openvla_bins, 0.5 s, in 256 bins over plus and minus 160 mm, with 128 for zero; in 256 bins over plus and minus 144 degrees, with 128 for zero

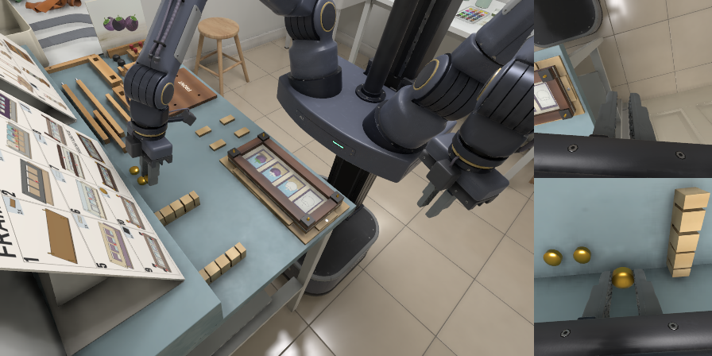R -273 -5 707, -25 74 63, 66 60 -45, 24. L 285 49 533, -8 64 76, 37 73 -58, 13. Base. Camera 634, 7 -64 -77

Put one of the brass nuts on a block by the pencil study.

215 146 114 128 128 128 30 128 128 128 128 128 128 29 128 128 128
